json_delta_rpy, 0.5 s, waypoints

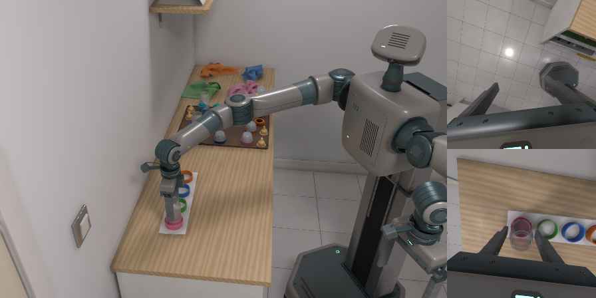R 809 -117 78, 0 0 -100, -45 -89 0, 74. L 406 548 292, 0 0 -100, 0 -100 0, 128. Base. Camera 1032 979 1111, -29 -77 -57, -94 35 1

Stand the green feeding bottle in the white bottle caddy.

{"right": {"position": {"x": -10.8, "y": -22.1, "z": 99.4}, "rotation": {"roll": -0.1, "pitch": 0.1, "yaw": -1.2}}, "left": {"position": {"x": 0.1, "y": 0.1, "z": -0.1}, "rotation": {"roll": 0.0, "pitch": -0.1, "yaw": 0.0}}, "base": {"forward": 0.0, "left": 0.1, "turn_left": 0.0}}
